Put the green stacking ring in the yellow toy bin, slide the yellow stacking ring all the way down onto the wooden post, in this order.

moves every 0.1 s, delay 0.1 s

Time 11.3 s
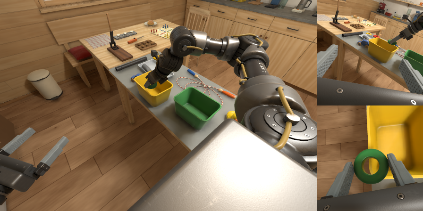C548 R490612389459582539569500572060e579557365 L422585299526507596597497474110e375613185

B548498471
B543498472
B537499477
B533499480
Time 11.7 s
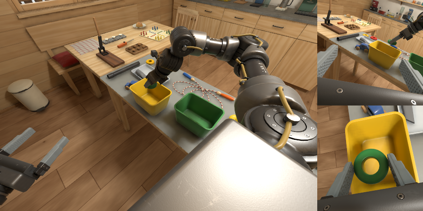C548 R490612389459582539569500572060e579557365 L422585299526507596597497474110e374613187

L500499498 B528499483
R499499499 L499500498 B522499487
B517499491
L501499498 B511499493
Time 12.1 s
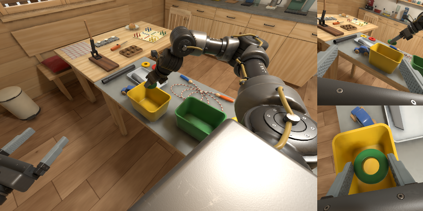C548 R490612389459582539569500572060e579557365 L422586299526507596597497474110e374613186

R500499499 B505499496
hold
hold
hold
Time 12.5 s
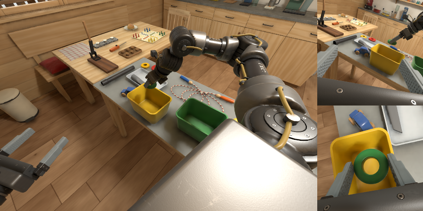C548 R490612389459582539569500572060e578557365 L422585299526507596597497474110e375613185

hold
hold
hold
hold
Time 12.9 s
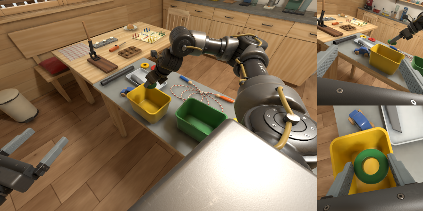C548 R490612389459582539569500572060e578557365 L422585299526507596597497474110e375613185

hold
hold
R497505500498500498500 B500500500
R493512499496499496500e487498505
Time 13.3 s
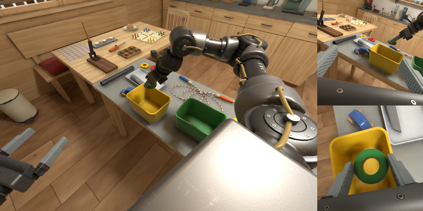C548 R489612389459583539569500572060e578557365 L422585299526507596597497474110e375613185

R487523498493499493500e474495508
R482532498491499490500e463494510
R481538498490499488500e456497510
R482541497490498488500e457503508
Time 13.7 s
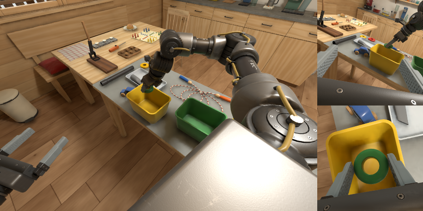C548 R483625389470592527568500574060e565556369 L422585299526507596597497474110e375613185

R488543498e469512503
R493545499497499497500e484519501 Le500500499
R499544499
R501542499
